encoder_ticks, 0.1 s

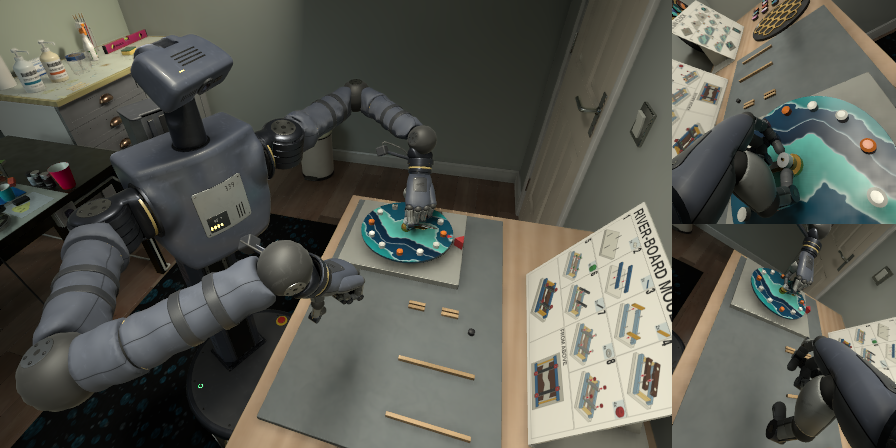R joints 95 31 -78 96 114 -71 -30, 485 -9 183, 0 0 -100, -10 100 0, 28, tips 16 18 106, 16 77 107, 6 44 74, -10 40 66, -21 39 59. L joints 76 101 -78 119 116 -58 -37, 384 375 76, -6 -4 -100, -65 76 1, 11, tips 17 -28 107, 18 -63 108, 7 -44 67, -10 -42 60, -21 -41 54. Torso joints 635. Base. Camera 816 -305 742, -56 53 -64, 72 69 -5
3127,2402,1162,3143,3342,1235,1705,28,16,18,106,16,77,107,6,44,74,-10,40,66,-21,39,59,2909,3194,1158,3405,3365,1389,1626,11,17,-28,107,18,-63,108,7,-44,67,-10,-42,60,-21,-41,54,635,0,0,2048

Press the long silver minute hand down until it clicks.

3128,2402,1162,3143,3342,1235,1705,27,16,17,106,16,77,108,6,44,74,-10,40,66,-21,39,60,2909,3194,1158,3405,3365,1389,1626,10,17,-29,107,18,-64,108,7,-44,71,-10,-40,63,-21,-40,57,635,0,0,2048
